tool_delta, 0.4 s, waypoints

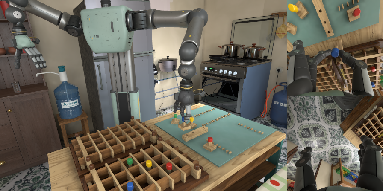R -590 101 887, 0 100 0, 97 0 -23, 126, tips 0 -75 145, 23 74 147, 0 74 147, -23 74 147. L 174 382 767, -2 100 6, 13 6 -99, 15, tips 0 17 144, 23 -88 141, 0 -16 146, -23 -80 144. Base. Camera 542, -2 32 95, 100 6 0

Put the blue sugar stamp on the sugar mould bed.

R500500500500500500500i500500500m500500500r500500500 L398507501501502503485t500483492i500499500m500528486r500502501 B500500500
